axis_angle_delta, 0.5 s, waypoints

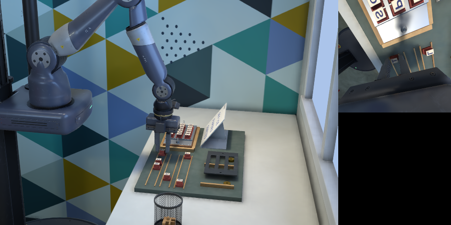R 460 13 43, -1 0 -100, 100 -7 -1, 25. Base. Camera 736 -1555 785, -15 92 -36, 99 17 2

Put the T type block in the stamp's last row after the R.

position: 0.0 0.0 -0.6; rotation: -0.67 -0.74 -0.13 0.2
base: 0.0 0.0 0.0
